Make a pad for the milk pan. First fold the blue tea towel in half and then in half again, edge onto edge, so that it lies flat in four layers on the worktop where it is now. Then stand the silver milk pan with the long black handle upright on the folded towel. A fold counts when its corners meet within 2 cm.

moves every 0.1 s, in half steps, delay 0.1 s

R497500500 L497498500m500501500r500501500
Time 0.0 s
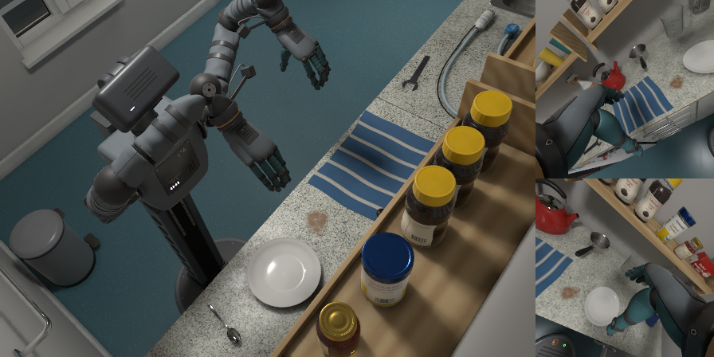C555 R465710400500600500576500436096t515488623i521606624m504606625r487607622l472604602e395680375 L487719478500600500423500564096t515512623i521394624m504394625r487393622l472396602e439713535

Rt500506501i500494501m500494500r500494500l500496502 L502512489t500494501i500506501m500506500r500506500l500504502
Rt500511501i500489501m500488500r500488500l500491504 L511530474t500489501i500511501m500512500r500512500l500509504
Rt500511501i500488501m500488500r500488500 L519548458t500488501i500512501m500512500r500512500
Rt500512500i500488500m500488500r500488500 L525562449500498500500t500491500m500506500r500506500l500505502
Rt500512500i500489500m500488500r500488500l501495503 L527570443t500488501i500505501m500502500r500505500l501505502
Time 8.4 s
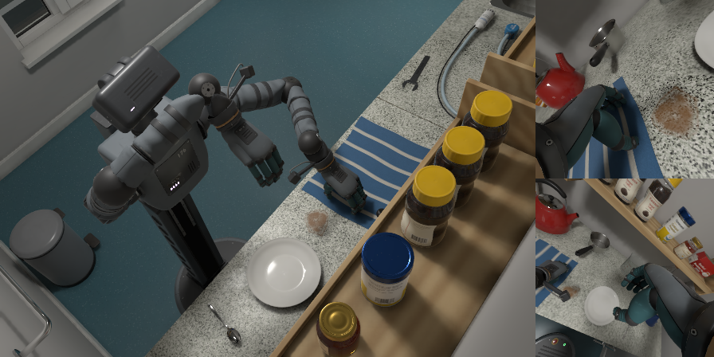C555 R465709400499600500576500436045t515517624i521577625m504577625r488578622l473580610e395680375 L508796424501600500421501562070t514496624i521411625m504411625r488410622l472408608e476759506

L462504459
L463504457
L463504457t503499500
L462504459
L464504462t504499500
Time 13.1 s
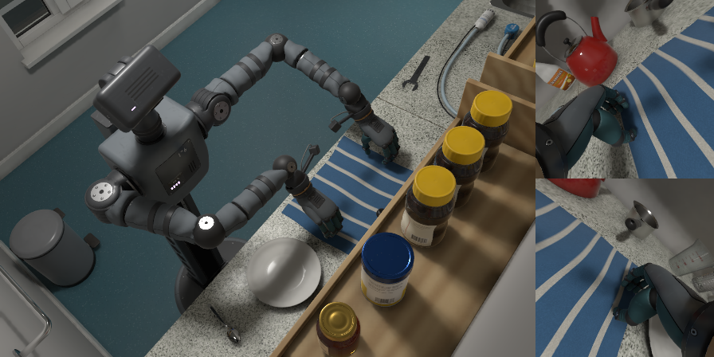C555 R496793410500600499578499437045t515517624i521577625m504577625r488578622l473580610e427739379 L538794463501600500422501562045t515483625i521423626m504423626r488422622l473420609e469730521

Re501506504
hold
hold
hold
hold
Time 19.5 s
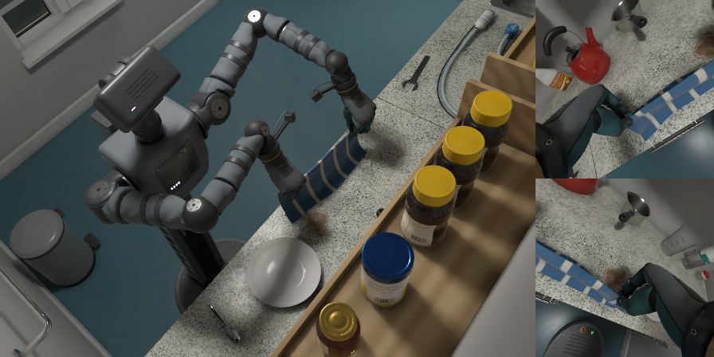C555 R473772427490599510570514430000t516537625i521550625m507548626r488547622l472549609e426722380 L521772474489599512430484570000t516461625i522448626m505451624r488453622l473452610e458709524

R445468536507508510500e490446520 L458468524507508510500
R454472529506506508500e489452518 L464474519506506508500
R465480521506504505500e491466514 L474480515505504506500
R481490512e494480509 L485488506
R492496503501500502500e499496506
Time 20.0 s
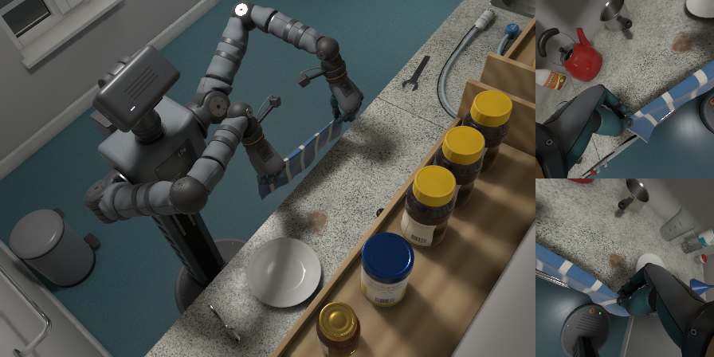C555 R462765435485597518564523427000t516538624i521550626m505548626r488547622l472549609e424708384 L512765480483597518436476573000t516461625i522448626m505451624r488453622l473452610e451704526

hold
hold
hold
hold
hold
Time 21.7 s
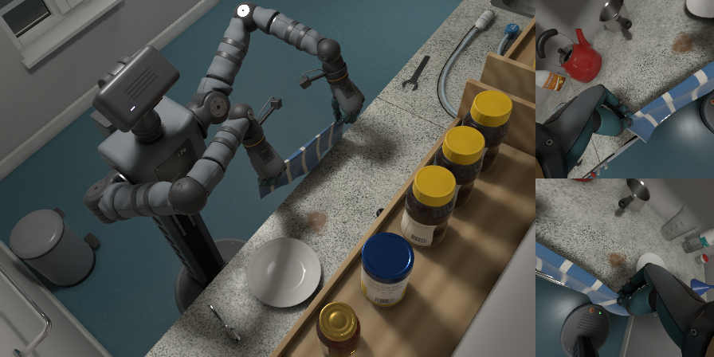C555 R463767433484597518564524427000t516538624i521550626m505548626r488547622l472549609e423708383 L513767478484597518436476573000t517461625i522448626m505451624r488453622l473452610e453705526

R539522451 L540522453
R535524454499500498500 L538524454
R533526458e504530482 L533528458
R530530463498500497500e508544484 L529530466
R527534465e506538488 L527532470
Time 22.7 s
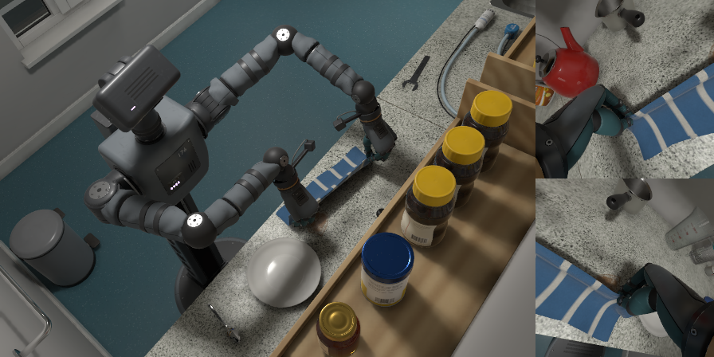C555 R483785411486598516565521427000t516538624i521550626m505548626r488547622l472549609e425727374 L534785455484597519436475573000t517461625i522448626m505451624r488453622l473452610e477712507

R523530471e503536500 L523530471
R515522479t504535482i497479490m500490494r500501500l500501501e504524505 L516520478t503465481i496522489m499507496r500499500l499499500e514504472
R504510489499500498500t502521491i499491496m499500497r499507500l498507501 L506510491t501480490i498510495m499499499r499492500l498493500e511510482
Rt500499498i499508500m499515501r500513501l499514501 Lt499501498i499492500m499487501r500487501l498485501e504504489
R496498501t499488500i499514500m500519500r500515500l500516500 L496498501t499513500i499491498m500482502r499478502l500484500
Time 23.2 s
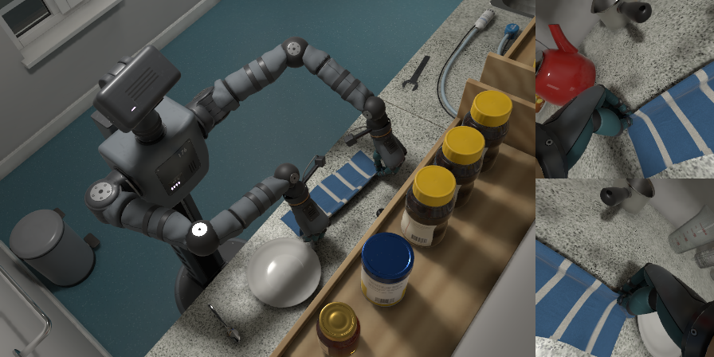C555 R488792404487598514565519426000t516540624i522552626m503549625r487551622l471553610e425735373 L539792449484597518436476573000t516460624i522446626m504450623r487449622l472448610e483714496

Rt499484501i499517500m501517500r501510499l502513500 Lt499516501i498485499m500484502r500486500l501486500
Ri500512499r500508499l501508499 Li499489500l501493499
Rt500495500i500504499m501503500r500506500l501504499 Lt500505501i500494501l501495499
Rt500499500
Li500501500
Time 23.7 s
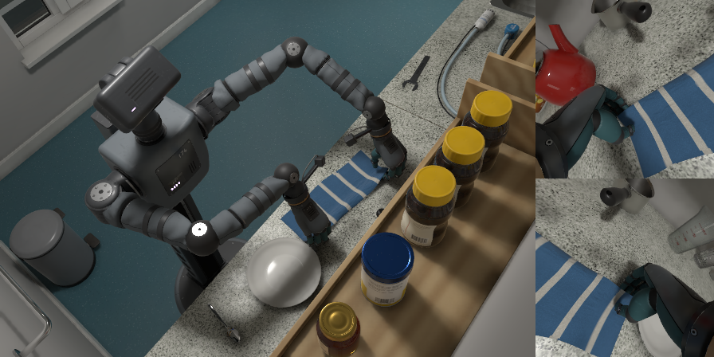C555 R488792404488598514565519426027t515526624i521568625m504568625r487567622l472569609e425735373 L539792449484597518436476573028t515475624i521432626m504432625r487433622l472431609e483714496

Lm500501500
hold
Rt500501500
hold
R497490500t500495500i500505500m500505500r500505500l500506500 L494488502499500498500t500503500i500496500m500496500r501496500l500496500
R498466501t500489500i500511500m500511500r500511500l501510500 L492462503494502495500t500509500i500491500m500490500r501490500l500491500
R499448506499498498500t500488500i500512500m500512500r500511500l500512500 L488444511487504490500t500512500i500488500m500487500r500489500l500489500
R499448518499488498500r500508500 L479442525482510486500r500491499l500491500
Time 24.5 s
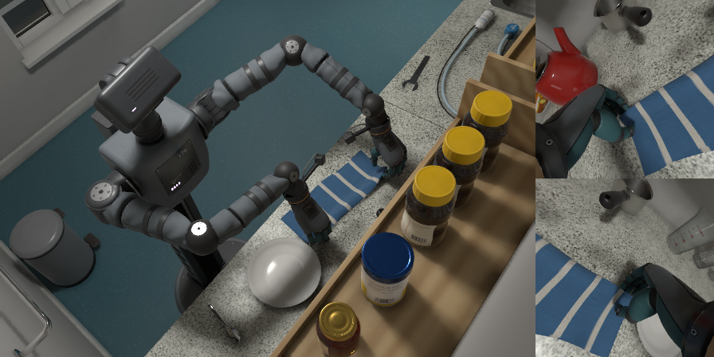C555 R489789404488598514565519426035t515522624i521572625m504572625r487573622l472575609e425733373 L539789449486598516436479574033t515477625i521429626m504429626r488428622l473426609e482713499

R499458523499480496500 L471452539480514487500
R500474520498478494500 L470470537482516489500
R498486514498476494500 L471484531482518489500r500499500
R499490516500474493500 L470488527482520489500e467640539
R499490518500470493500 L469492528480520487500
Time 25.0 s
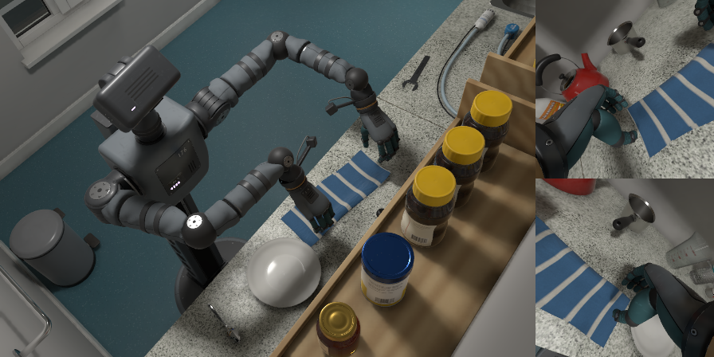C555 R489779410489599510578515439051t515514624i521580625m504580625r487580622l472582609e425728373 L534778457499600499445501583052t515486625i521420626m504419626r488420621l472417609e471730520

R498490524498468491500 L470494530482520489500
R497492527498468491500 L474494519486524491500
R497494530498468491500 L481496504492530493500
R497494530498466491500 L488496491499534496500
R499496528498468494500 L495496484504534499500e530460487
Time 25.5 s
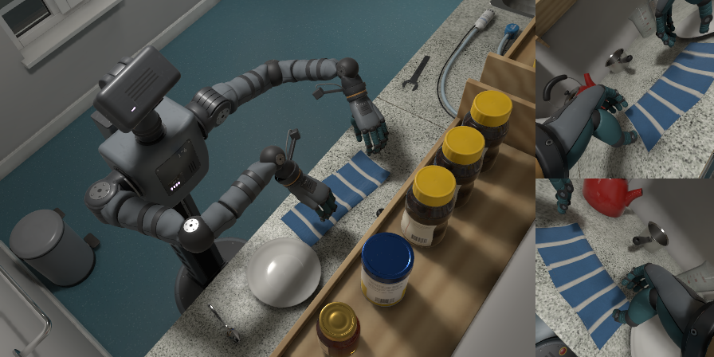C555 R490777416494600506593508464051t515514624i521580625m504580625r487580622l472582609e423728371 L528776461507598483466519592052t515487625i521420626m504419626r488419621l472417609e464755521

R499496526498472494500 L497496480504530499500
R498496524500474493500 L496496481503526500500e527470483
R497496522500474493500 L496498481503524500500e530490473
R497494520498476494500 L497498480504524499500
R497496520498476494500 L498498474504526499500
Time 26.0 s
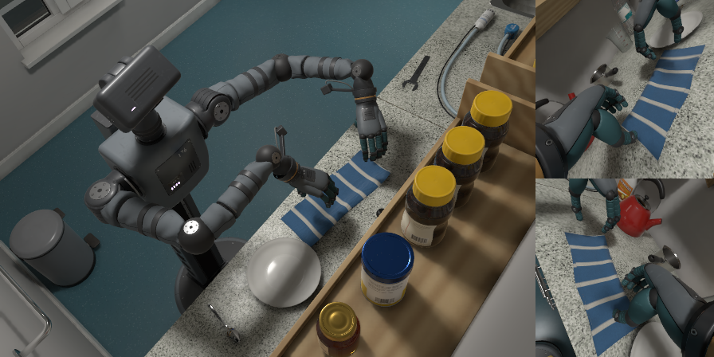C555 R491776423499600504600501492051t515514624i521580625m504580625r487580622l472582609e423728370 L528776456503599485493516599052t515487625i521420626m504419626r488419621l472417609e472746517

R498496524500472493500 L499498468503530498500
R499498526500468493500 L500498463504534499500
R501502524498466491500 L499496461504536499500
R503504525498466491500 L499496461504536499500
R505510531498466497500 L498496464506534498500
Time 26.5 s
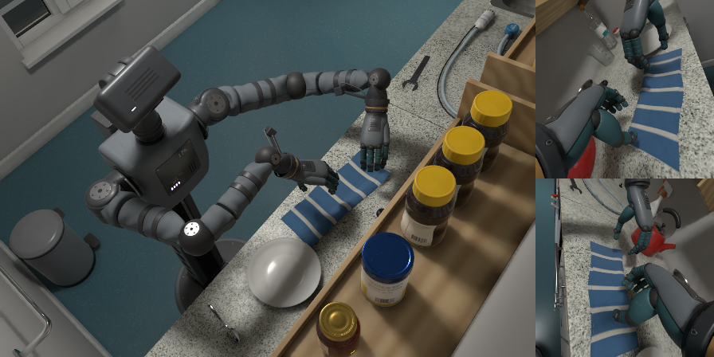C555 R492776430505600502598494520051t515514624i521580625m504580625r487580622l472582609e423729370 L529776448499599488523512597052t515487625i521420626m504419626r488419621l472417609e482751500

R510514537498466501500 L498496464506534498500
R515522536497468502500 L496498468503536498500
R518528534498470504500 L491502467503536498500
R516526528498474504500 L484504465504534499500
R510520520497480502500 L475508459506534498500
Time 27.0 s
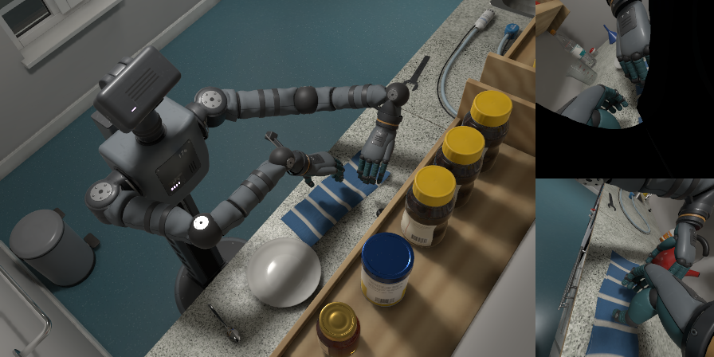C555 R496781439503600502587496550051t515514624i521580625m504580625r487580622l472582609e427734378 L529776438497600494555507583052t515487625i521420626m504419626r488419621l472417609e489747482

R503512510498488501500 L457520455505534496500e503502470
L440528453502532496500e497512500
L439530461500526497500e498514507
L449526471502520499500
L468514484500512500500
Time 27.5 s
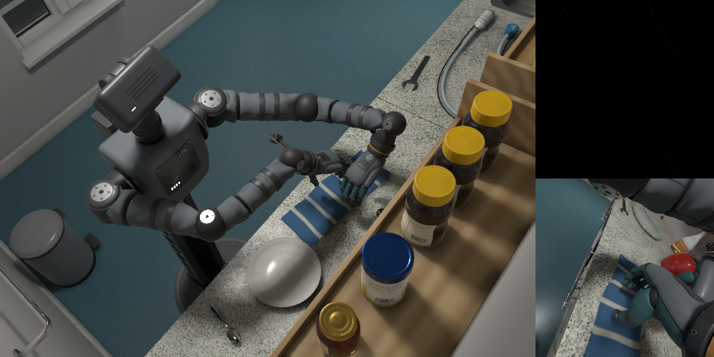C555 R498784442501600501581498558051t515514624i521580625m504580625r487580622l472582609e428736382 L518782427499600498578502562052t515487625i521420626m504419626r488419621l472417609e489748477

hold
hold
hold
R497514500 L492516503
R499528498 L489532506501498502500
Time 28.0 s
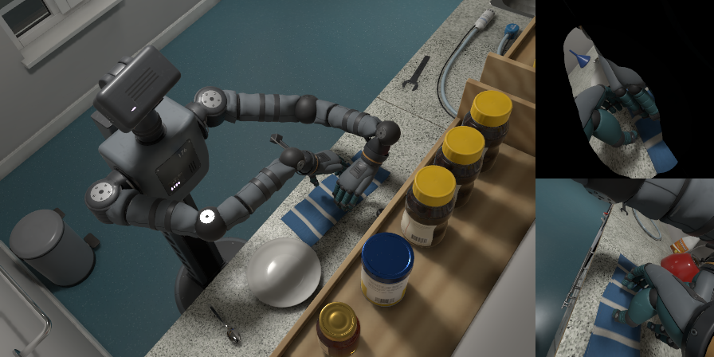C555 R498784442501600501581498558051t515514624i521580625m504580625r487580622l472582609e428736382 L514784425498600498581502558052t515487625i521420626m504419626r488419621l472417609e488749477

R500536500 L492538506
R498534501 L494536505
R496530501 L494528502
R496520498 L496520501
R496510498 L494510499
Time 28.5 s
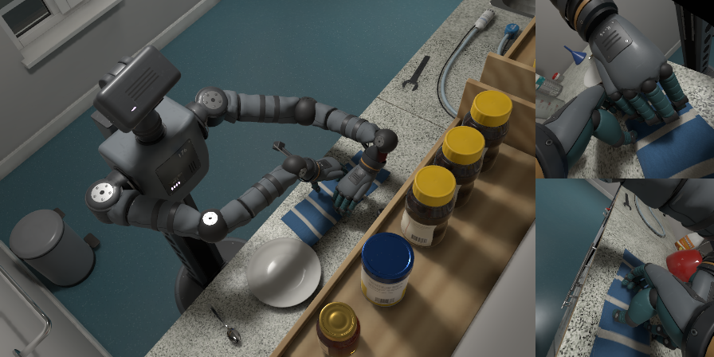C555 R499793442501600501581498558051t515514624i521580625m504580625r487580622l472582609e428741383 L513793426498600499581503559052t515487625i521420626m504419626r488419621l472417609e487754479

L494502499
hold
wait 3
R496500501 L496500501
R496504501 L496502501
R494506499 L496502501
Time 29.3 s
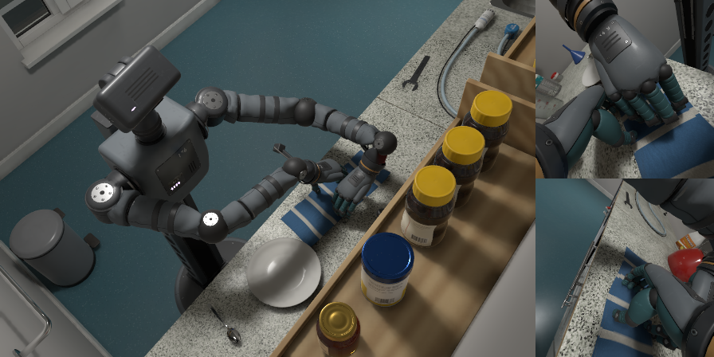C555 R499795442501600501581498558051t515514624i521580625m504580625r487580622l472582609e428742384 L513795426498600499581503559052t515487625i521420626m504419626r488419621l472417609e487754479

R496506498 L496504501
R496506498
R496508498 L496506501
Rt501499500 L497506500
L497508500
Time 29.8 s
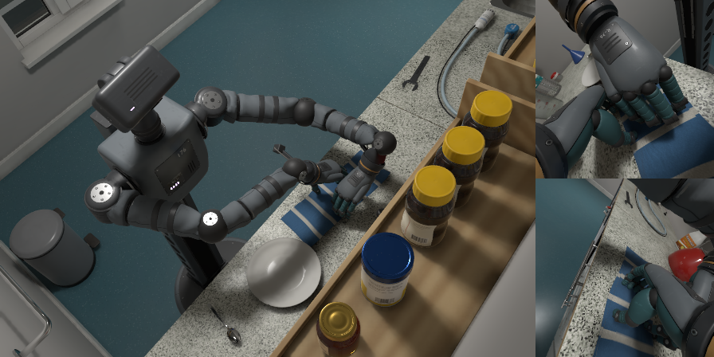C555 R499795442501600501581498558051t515514624i521580625m504580625r487580622l472582609e428742384 L513795426498600499581502559052t515487625i521420626m504419626r488419621l472417609e487754479

R497508500t501505500i500495500m500495500r500495500l500494500 Lt500494500i500505500m500505500r500505500l500506500
Rm500490500 Lt500490500
Rm500495500r500495500l500494500 L496506501t500495500i500505500m500505500r500505500l500506500
Ri500496500m500495500r500494500l500495500 Lt500495500i500506500m500505500r500505500l500505500
Ri500496500m500497500 Lt500496500m500505500r500505500l500504500
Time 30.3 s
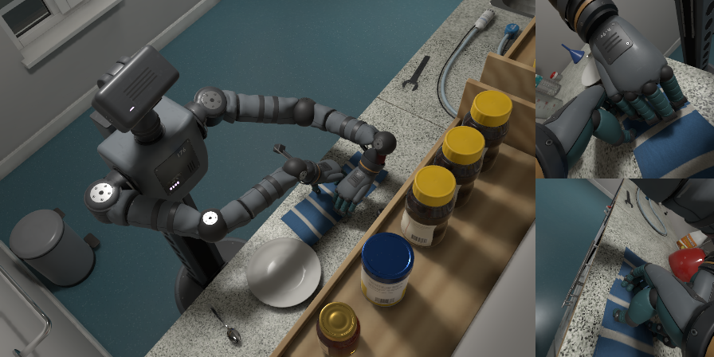C555 R499795442501600501581499558045t515515624i521575625m504574625r487575622l472576609e428742384 L513795426499600499581502559043t515483625i521425626m504425626r488424621l472424609e487754478

Rt500505500 Lm500504500
Ri500497500 Lt500495500
Rt500505500 Lt501493499i500504499m500502499r500504500l500503500
Rt501506500 Lt502480495i500511497m500506498r500507500l500507500
Lt503472492i500516496m500508498l500507500
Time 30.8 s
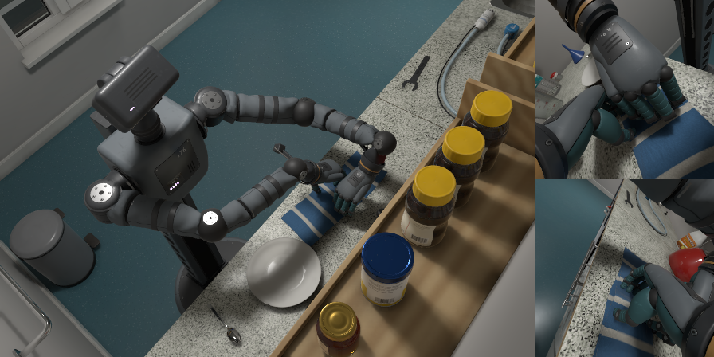C555 R499795442501600501581499558040t514516624i521571625m504571625r487571622l472573609e428742385 L513795426499600499581502559034t515479624i521431625m504430625r488431621l472428609e487754478

Rt501506500 Lt502481495i500510498m500506499r500505500
Lt500496500i500504500r500504500l500504500
Rt500502500i500501500r500499500 L497504502t499504502i500501501m500501501r500504500l500504500
Rt501514498i500494499m500496499r500495500l500495500 Lt499506503m500501501r500504500l500505500
Rt503527494i500488497m500493498 L498506501t499506502i500500501r500504500
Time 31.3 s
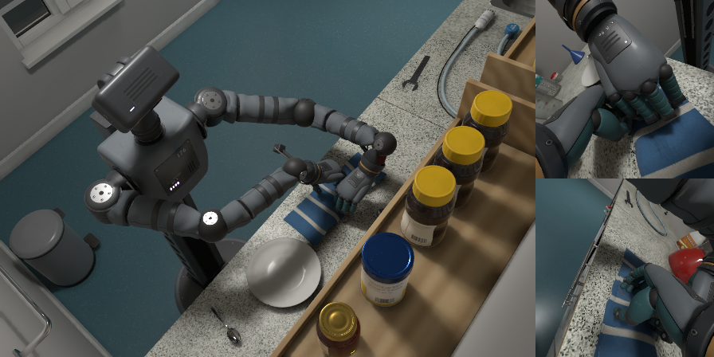C555 R499795442501600501581499558038t514518624i521571625m504571625r487570622l472573609e428742385 L513796426498600498581503559009t516463621i521441624m504437624r488439621l472437609e487755478

R496506498t503532490i499485496m500491497r500496500 L498508501m500501501l500503500
R497506500t502520494i500490498m500493499r500496500l500496500 Lt500503501r500503500l500502500
R497504500t500502500i500496500r500495500l500495500 Lt500504501i500498501
R496506498t500494503i500499501m500499501r500494500l500494500 Ll500501500
Rt499492504i500500501m500499501r500495500l501495500 Lr500501500
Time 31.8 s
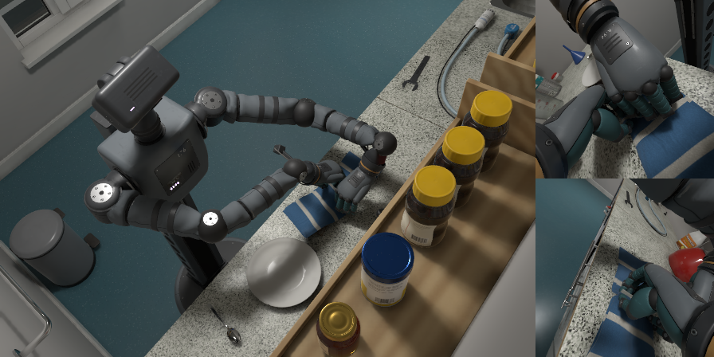C555 R499796442502600501581498558002t516543619i521559623m504561623r487563622l472565609e428743384 L513796426497600498581503559012t515467623i521442624m504438624r488443621l472441609e487755478

R494508499500498500500t499492503r500496500l501496500 Lt500503501l500501500
Rt499493503i500502502r500497500 L497508502t500503501
Rt500493502m500500501l500498500
hold
Rt500494502r500498500l500498500
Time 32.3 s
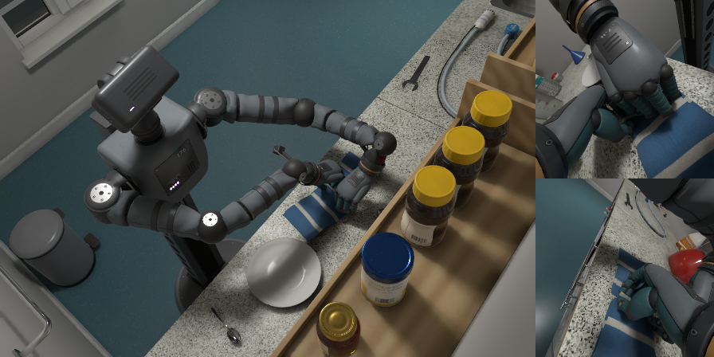C555 R499796442503600502581497559007t516537622i520557624m504560624r487557622l473559609e428743384 L513796426498600498581503559013t515468623i521442624m504438624r488444621l472442609e487755478

Rt500494502
Rm500500501
Lt500503501
Rt500502500i500499500m500498500 Lt501495499i500502499m500502500
Rt502515495i500493497m500494498 Lt502483495i500509497m500506499
Rt503526488i500486494m500491496 Lt504471487i499515494m500509497
R496508498t504527487i500485494m500491497r500499500l500499500 Lt504471486i499516494m501509497r500501500l501501500
Li499515494m501508498r500502500l501502500
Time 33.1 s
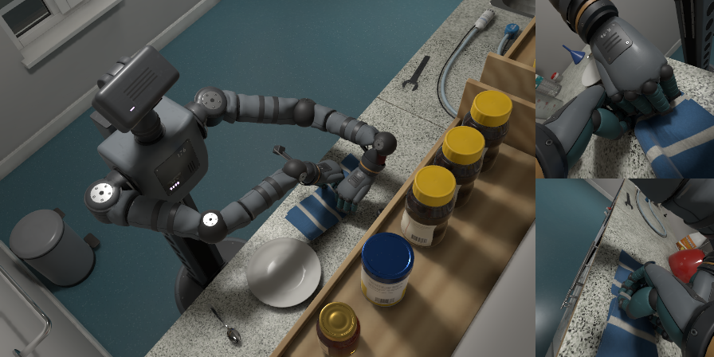C555 R499796442502600502581497559000t516541621i521555623m504557623r487556622l473558609e428743384 L513796426498600498581503559000t515459621i521445623m504442623r488444621l472442609e487755478

Rt503525487m501492497r500498500l500498500 Lt504475488i499515494
Rt503526487i498484494m501491497r500497500l500497500 Lt504474487i499516493m500509497r500503500l500503500
R493508500t503527486 Li499517493m500509497
Ri497483493m500490496l500498500 Lt504473486i499518492r500503500l500503500
Rt503528486m500489496r500498499l500498500 Lm500510497
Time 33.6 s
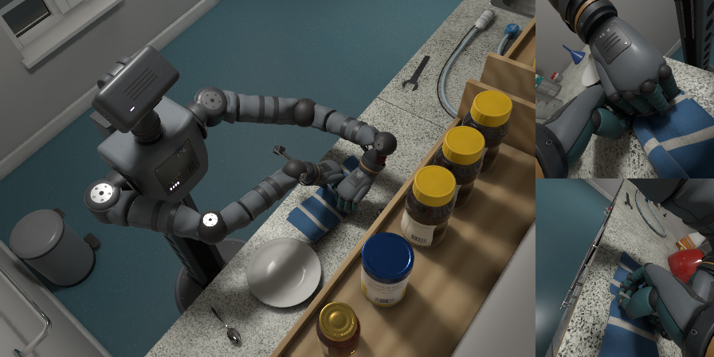C555 R499796442503600502581497559000t517541622i523555624m505556624r487553622l472554609e428743384 L513796426497600498581503559000t515459621i522446624m504443624r488447621l473445609e487755478

Rt503529485i498482492
Rr500498500 Lt504472486i492515494m500511496r500501500l500501500
Rt505529485r500498500l500499500 Lt504471485r500501500l500501500
Rl500499500 Li495517493
Ri503480492m501490496 Lt508470485i502519492m502512496r500502500l500502500
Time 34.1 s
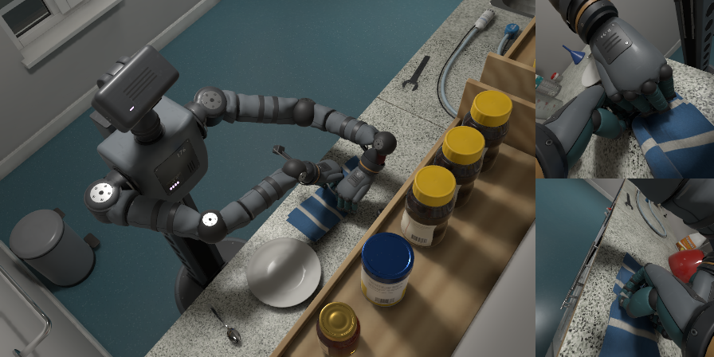C555 R499796442503600502581497559000t514541622i516556624m504554624r487551622l472552609e428743384 L513796426497600498581503559000t511460622i516447624m503443625r488450622l473448609e487755478

Rl500499500 Lm502512495
Rt504530484r500498499 Lt509468484i503519491
Rt503531484m500489495r500498499l500499500 Li501520491m501512495r500501500l500501500
Ri496481491
R493506500r501498500 L497506502r500501500
R496486501l500499500 L497484502503500498500t507467483m501513494l500501500
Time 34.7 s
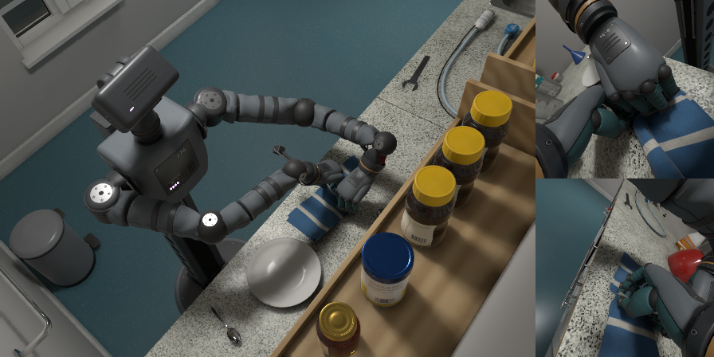C555 R499796442503600502581497559000t518541622i523554625m505554625r487550622l472551609e428743384 L513795426498600498581503559000t513460623i520447625m504444626r488452622l472450609e487755478

R498460501t503531483 L500460503i499520490r500501500
R503436508504502495500i499479490r500498500 L505436506504500495500i499521490
R508426514510502487500 L508424514507502492500t506468483e514452495
R514426519517500482500 L515424521509502488500e513438500
R521428525521500477500r500499499e500478497 L523428525510500487500i499522490e509438496
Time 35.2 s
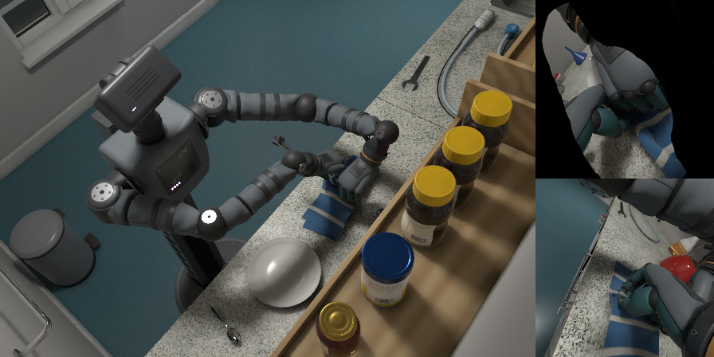C555 R501784444506600505581492558000t516541623i520555625m505553625r487549622l472550609e428737383 L515783428501600502581498558000t514459623i520447626m504448625r488453622l472451609e489748479

R525434527522500476500e500480500 L526432525512500489500t506467482m501510495e506438488
R525436527522500476500e501484504 L526434525512500489500e506438485
R523438525522500476500t504531483e502484506 L523436525509500488500i499523489e502444483
R519442523519500478500e502488509 L522440523509500488500m500511495e500444480
R516452518515500484500e503490510 L516452518508500491500e496448481
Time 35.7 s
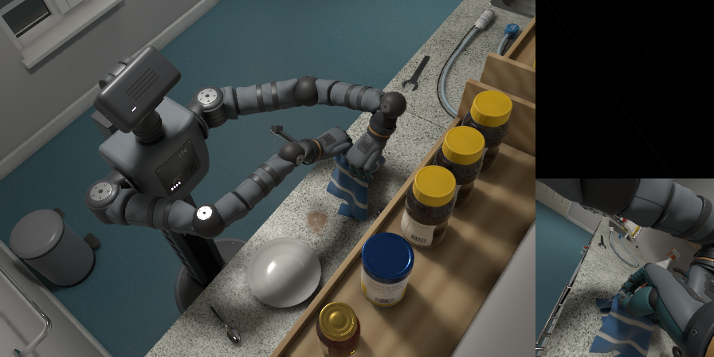C555 R510765451528593524576463554000t516541623i519555625m505553625r487549622l472550609e428731382 L524765435512599511580483557000t514459623i521447626m505448625r488453622l472451609e490732478

R511466514512500486500e503490510 L511464514505500494500e497458482
R503482508 L503480508504500495500t506466482e499478486
L498494501i499523489e500492487
R494498499502500499500
L494500499
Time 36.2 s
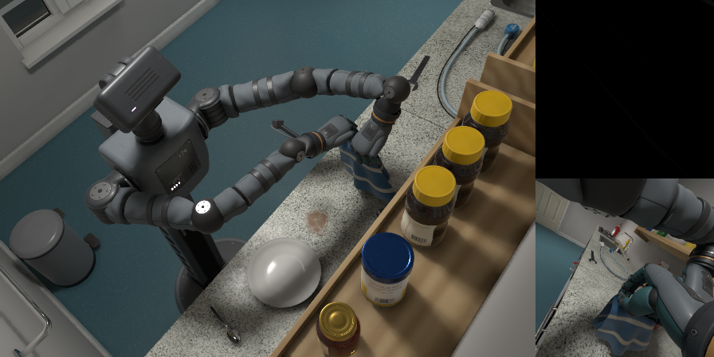C555 R514757455536588532572452550000t516541623i519556625m505553625r487548622l472550609e428729383 L528756439518597516579476556000t514459623i520447626m504448625r488453622l472451609e489722475

hold
hold
hold
R493500500
L493500500
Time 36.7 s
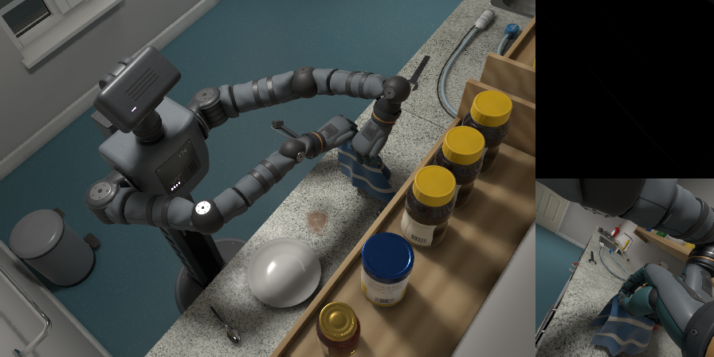C555 R514757455537587532571451550000t516541623i519556625m505553625r487548622l472550609e428729383 L528756438518597516579476557000t514459623i521447626m504448625r488453622l472451609e489722476

R493500500
hold
L494500499
hold
hold
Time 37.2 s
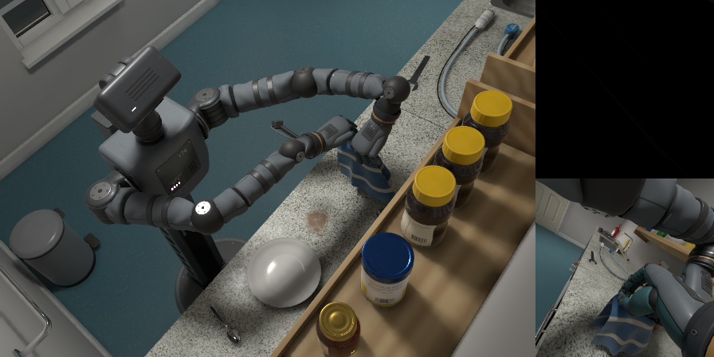C555 R514757455537587532571451550000t516541623i519556625m505553625r487548622l472550609e428729383 L528757438518597516579476557000t514459623i521447626m504448625r488453622l472451609e489723476

hold
hold
hold
R480516493498500501500 L481514492498500501500
R465530486495500504500 L465530483
R453530477495500506500 L453532477497500502500i498524489
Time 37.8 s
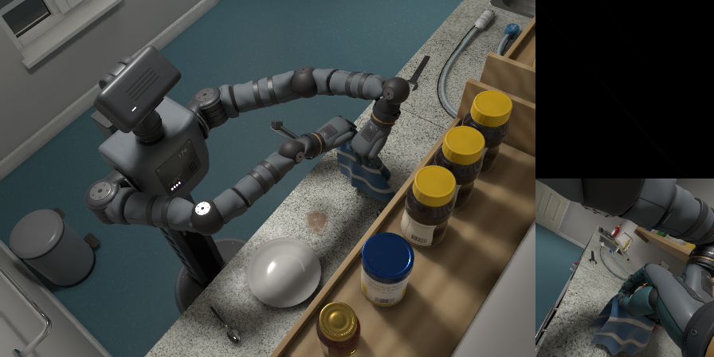C555 R513759454536588532572452550000t516541623i519556625m505553625r487548622l472550609e428729381 L526758438517597515579477557000t514459623i521447626m504448625r488453622l472451609e490724477

R446526471493502508500 L447526469495500504500
R444526465493500508500 L447526465496500505500m501511494
R448528464493500508500 L448528464
R451534464492500509500 L451532464495500504500t505465481
R452538466493500510500e485516469 L455538466495500504500
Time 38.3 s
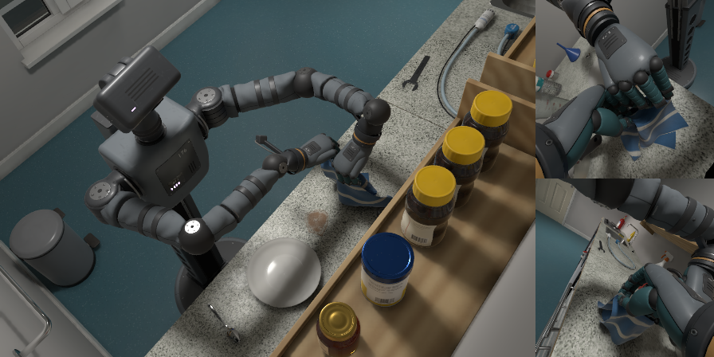C555 R500767446531591526575459553000t516541623i519556625m505553625r487548622l472550609e423728369 L513766429514598513580481557000t515459623i522447626m502450625r488453622l472451609e490730483

R456538468493500510500 L458540467495500504500
R456538468492500509500 L457540465495500504500
R455540466493500508500 L457538465496500505500e501514492
R455540466493500508500 L457538465496500505500
R455538466492500509500 L458538464495500504500
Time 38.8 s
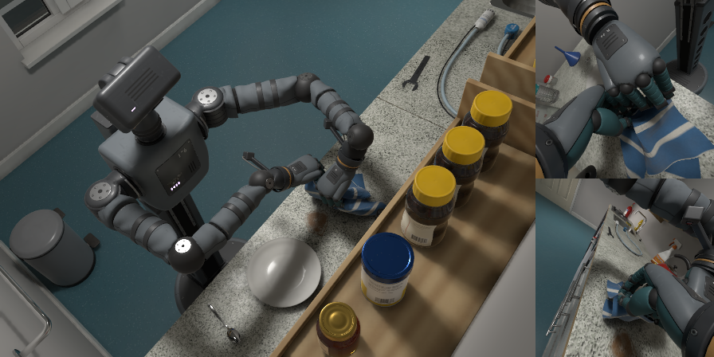C555 R488778436523595520578470555000t516541623i519556625m505553625r487548622l472550609e417732360 L501778420510599510581486558000t515459624i522447626m502451625r488453622l472451609e490735483

R455538466492500509500 L459538465
R456538468493500508500 L461538467497500502500
R459536468493500508500 L461536467495500504500
R464530472493500508500 L464530472495500504500
R470522480495500506500 L472524479
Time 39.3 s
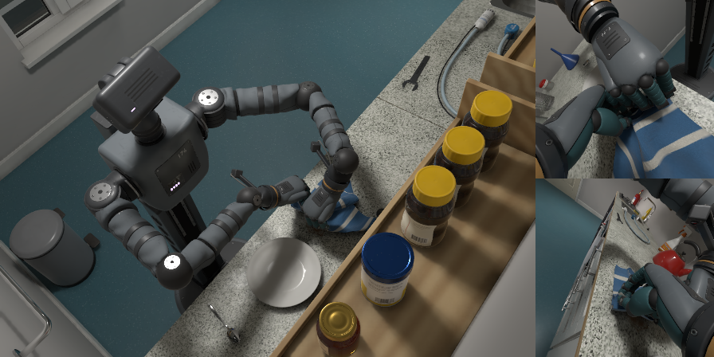C555 R476789426516598513580479557000t516541623i519555625m505553625r487549622l472550609e410734353 L490788410507600507581491558000t515459624i522447626m502451625r488453622l472451609e490741480

R483512490 L484514489
R493504498
hold
hold
R496498501
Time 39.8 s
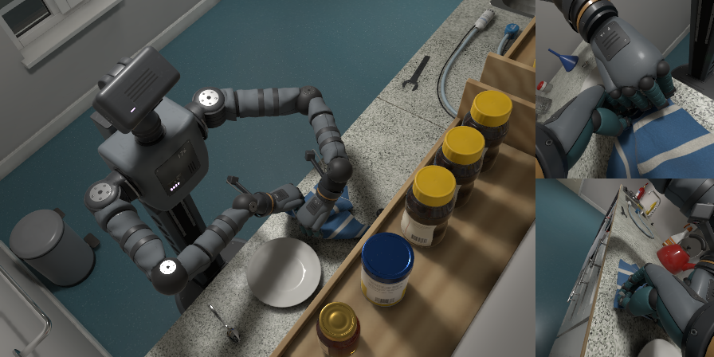C555 R473792423513599511580483557000t516541623i519555625m505553625r487549622l472550609e408735351 L487792407506600506581492558000t515459624i522447626m502451625r488453622l472451609e490743478

Lt505466481m503509495
Lt504476488i498515493m502503497r499495501l499496501
Lt501497498i499499499m501492500r499486501l499490501
Lt500512501i499488500m500485501r500484500l499483501
Lt500516501i499485500m500486500l500487500
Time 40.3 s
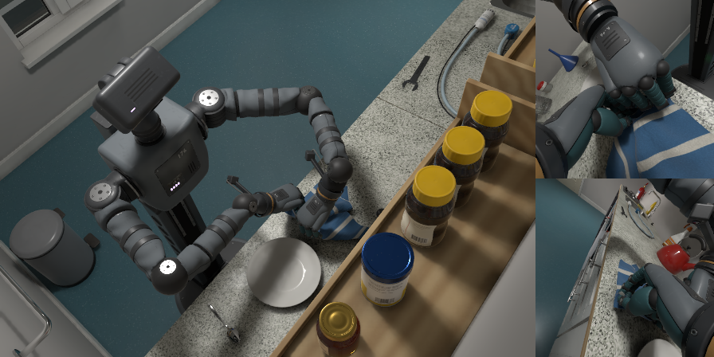C555 R473792423513599511580483557000t516541623i519555625m505553625r487549622l472550609e408735351 L487792407506600505581492558000t515458623i522444626m504446624r487444622l471444610e490743479

Lt500517502i499487499m500489501r501492499l501493499
Lt500507501i500495499m500496500l501495499
Li500501499r500497500
L497496500t500501500i501500500m500498500r500497500l501495500
R494500499505500494500 L499478498t500507500i500494500m500493500r500492500l500492500
